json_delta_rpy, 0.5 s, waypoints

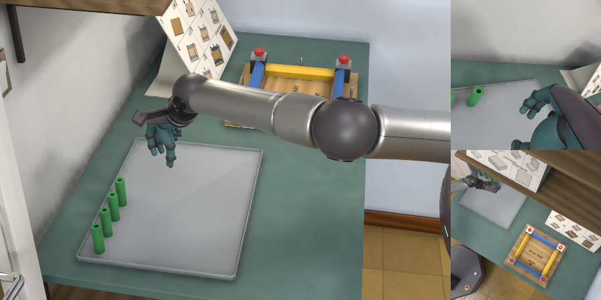R 732 -111 926, 0 0 -100, 66 -75 0, 40, tips 15 19 125, 24 74 126, 6 74 125, -10 41 66, -21 39 60. Base. Camera 401 1027 1755, 14 -81 -57, -99 -17 0

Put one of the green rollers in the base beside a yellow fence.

{"arm": {"position": {"x": 86.3, "y": 84.7, "z": -11.4}, "rotation": {"roll": 0.1, "pitch": -0.3, "yaw": 30.6}, "thumb": {"thumb_x": 0.0, "thumb_y": 0.2, "thumb_z": 0.0}, "index": {"index_x": -0.1, "index_y": 0.8, "index_z": -0.8}, "middle": {"middle_x": -0.1, "middle_y": 0.9, "middle_z": 0.6}, "ring": {"ring_x": 0.0, "ring_y": 0.0, "ring_z": -0.5}, "little": {"little_x": 0.2, "little_y": -0.1, "little_z": 0.0}}, "base": {"forward": 0.0, "left": -0.2, "turn_left": 0.0}}
